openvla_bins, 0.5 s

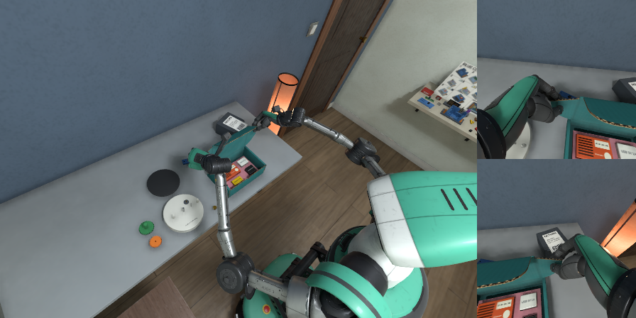R 77 -143 1066, -65 57 50, -24 -78 57, 0, tips 15 40 124, 23 53 125, 6 58 126, -10 40 64, -21 39 58. L -141 -5 922, 6 12 99, 93 35 -10, 0, tips 15 -38 124, 23 -50 125, 6 -56 125, -10 -40 63, -21 -39 57. Base. Camera 904, 15 -61 -78

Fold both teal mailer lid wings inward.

136 141 120 122 154 162 0 129 132 126 128 126 127 128 125 126 128 128 125 128 128 125 143 137 124 135 101 94 0 128 128 128 128 129 127 128 129 127 128 128 125 128 128 126 128 128 128
